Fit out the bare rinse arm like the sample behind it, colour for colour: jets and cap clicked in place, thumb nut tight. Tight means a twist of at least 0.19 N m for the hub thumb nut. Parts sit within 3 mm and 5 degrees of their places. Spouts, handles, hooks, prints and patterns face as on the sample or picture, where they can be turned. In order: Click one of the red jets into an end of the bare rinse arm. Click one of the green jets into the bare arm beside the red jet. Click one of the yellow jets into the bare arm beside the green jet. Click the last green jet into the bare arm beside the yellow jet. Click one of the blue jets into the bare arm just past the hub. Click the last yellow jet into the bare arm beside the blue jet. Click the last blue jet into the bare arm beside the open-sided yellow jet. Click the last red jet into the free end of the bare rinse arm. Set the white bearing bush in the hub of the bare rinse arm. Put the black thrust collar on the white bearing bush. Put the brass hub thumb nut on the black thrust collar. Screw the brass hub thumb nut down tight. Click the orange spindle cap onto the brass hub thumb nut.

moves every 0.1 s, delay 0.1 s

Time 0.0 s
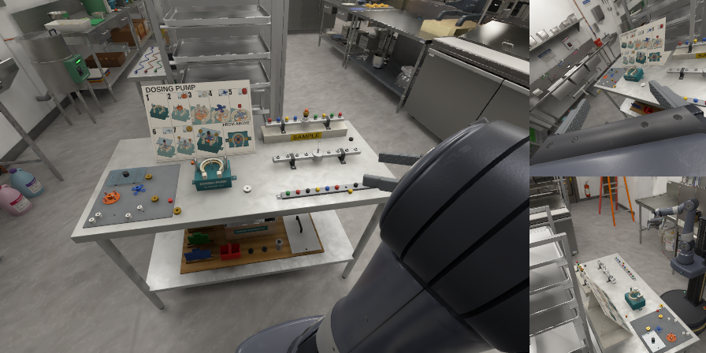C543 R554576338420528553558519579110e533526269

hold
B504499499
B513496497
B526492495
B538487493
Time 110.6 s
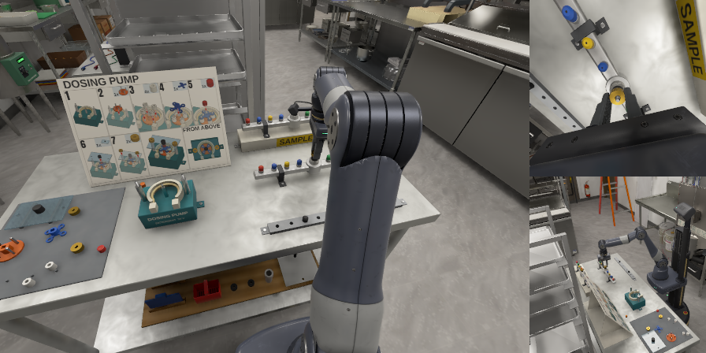C543 R541615399500600500507500600025e535540316

R500501499500554501500
R500501499500554500500
R500501499500553500500
R500501499500546501500
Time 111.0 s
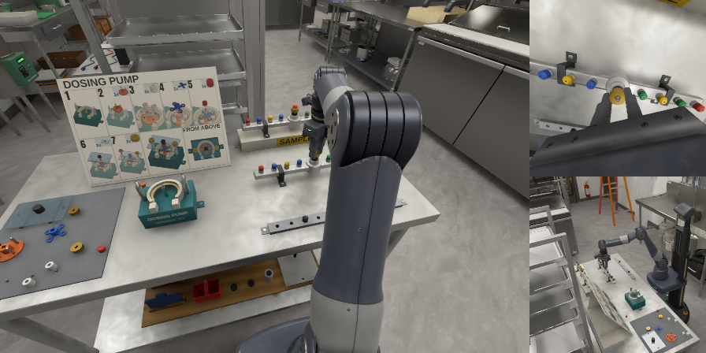C543 R541615399500600501578499562025e535540316

R500501499500535501500
R500501499500519500500
hold
R500501499500501501500
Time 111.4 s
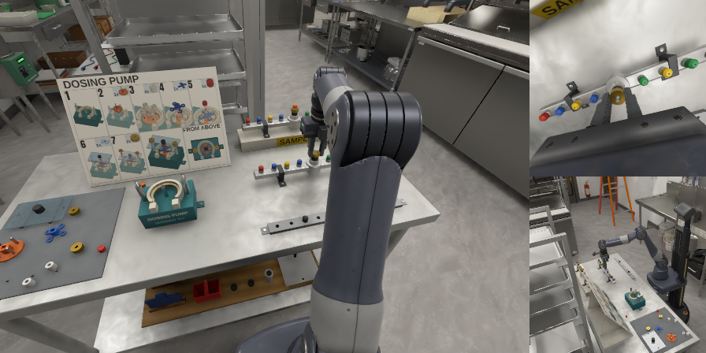C543 R541616399501600501599499515025e535540316

hold
hold
R500501499500485500511
R500501499500469500500
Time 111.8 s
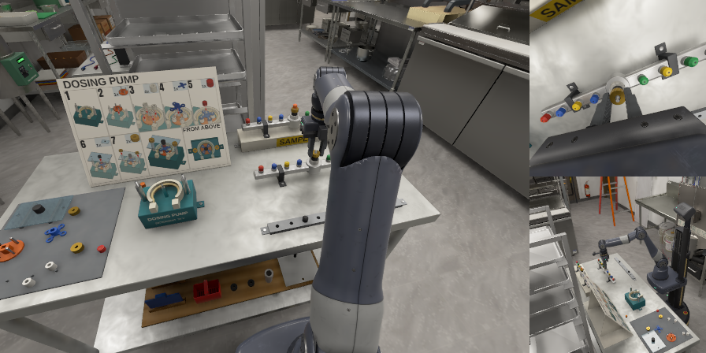C543 R541616399500600501599500517027e535540316

R500500500500457500500
R501499499500450500500
R500499499500447500500
R500499499500446500500
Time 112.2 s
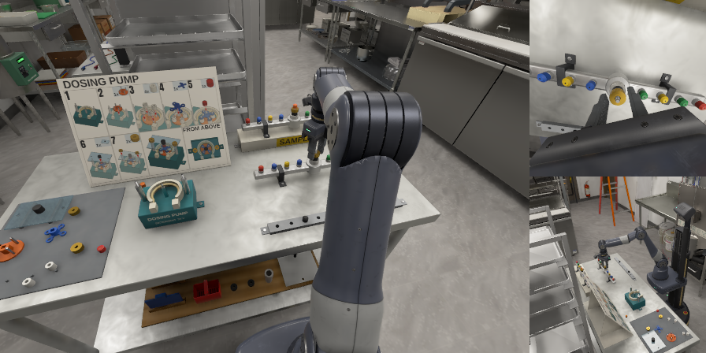C543 R541616399500600500566499575036e535540316

R500500500500446500500
R501499499500446500500
R500499499500446500500
R500499499500446500500
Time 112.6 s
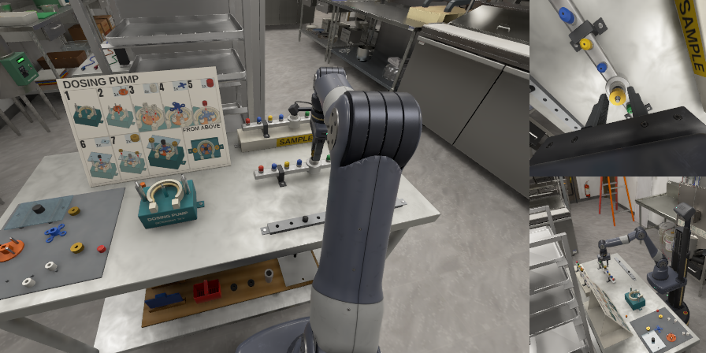C543 R541616399500600500490500600036e535540316

R500500500500446500500
R501499499500446500500
R500499499500447500500
R500499499500446500500
